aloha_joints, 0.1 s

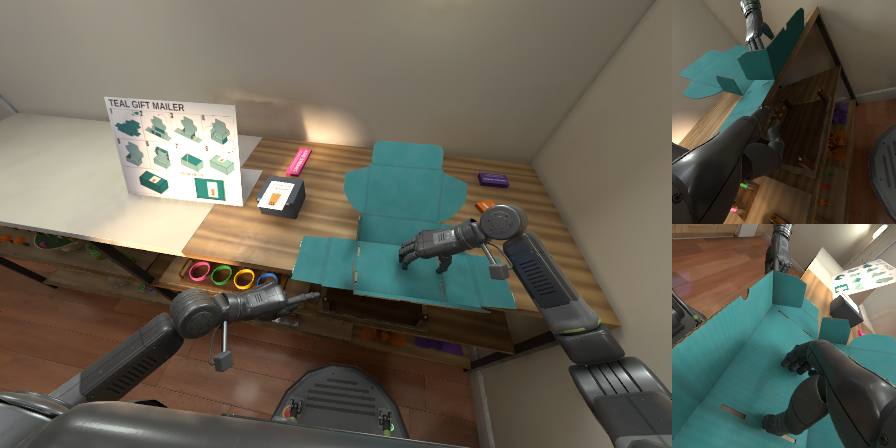R joints 29 38 -25 102 77 -86 -54, 414 -181 816, 1 1 -100, 8 100 1, 73, tips 16 1 124, 21 88 125, 4 89 125, -12 91 121, -27 92 108. L joints -18 47 -15 129 55 -45 -27, 278 166 753, 11 -16 -98, -56 81 -19, 0, tips 26 -83 88, 27 -143 97, 5 -40 64, -10 -38 59, -21 -38 54. Torso joints 281. Base. Head 6 48. Camera 90 9 1367, 63 7 -77, 10 -99 0
[-0.307, 0.823, -0.261, 2.248, 0.957, -0.789, -0.470, 0.00, 0.026, -0.083, 0.088, 0.027, -0.143, 0.097, 0.005, -0.040, 0.064, -0.010, -0.038, 0.059, -0.021, -0.038, 0.054, 0.506, 0.655, -0.441, 1.773, 1.337, -1.492, -0.936, 0.76, 0.016, 0.001, 0.124, 0.021, 0.088, 0.125, 0.004, 0.089, 0.125, -0.012, 0.091, 0.121, -0.027, 0.092, 0.108, 0.281, 0.000, 0.000, 0.000, 0.104, 0.838]

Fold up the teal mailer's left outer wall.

[-0.255, 0.765, -0.301, 2.209, 0.920, -0.796, -0.461, 0.00, 0.027, -0.083, 0.087, 0.027, -0.143, 0.097, 0.005, -0.040, 0.064, -0.010, -0.037, 0.059, -0.020, -0.037, 0.055, 0.493, 0.651, -0.447, 1.754, 1.333, -1.483, -0.956, 0.74, 0.015, 0.004, 0.124, 0.021, 0.089, 0.126, 0.004, 0.090, 0.125, -0.012, 0.091, 0.121, -0.027, 0.093, 0.108, 0.281, 0.000, 0.000, 0.000, 0.104, 0.838]
